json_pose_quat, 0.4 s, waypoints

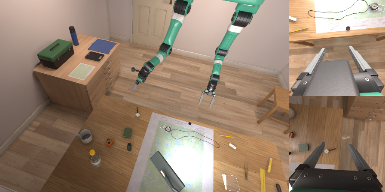R 369 -411 1034, 0 -41 -91, -100 1 0, 80. L 238 199 894, 48 0 -88, 0 -100 0, 80. Base. Camera 1226 -138 1938, -65 -14 -75, -29 95 7
{"right": {"position": [0.369, -0.411, 1.034], "rotation": [0.147, 0.690, -0.694, 0.146], "gripper": 0.080}, "left": {"position": [0.238, 0.199, 0.894], "rotation": [0.000, 0.969, 0.000, 0.248], "gripper": 0.080}, "base": [0.000, 0.000, 0.000]}

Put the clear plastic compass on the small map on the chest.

{"right": {"rotation": [0.147, 0.690, -0.693, 0.146]}, "base": [0.002, 0.011, 0.033]}
